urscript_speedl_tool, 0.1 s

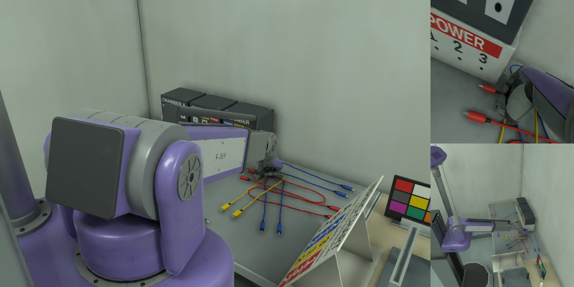R 145 668 1029, -25 96 12, 66 8 75, 0, tips 18 38 104, 19 58 103, 6 36 87, -9 31 78, -18 32 70. Base. Camera 1423, -1 46 89, 100 2 0

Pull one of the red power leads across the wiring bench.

speedl(in_tool([0.001, -0.005, -0.036, 0.00, 0.00, 0.00]), a=5)
rq_move(255)
set_thumb([0.002, 0.013, -0.001])
set_index([0.011, -0.018, -0.009])
set_middle([0.000, 0.000, 0.000])
set_ring([0.000, 0.000, 0.000])
set_little([0.000, 0.000, 0.000])
set_base([0.000, 0.000, 0.00])
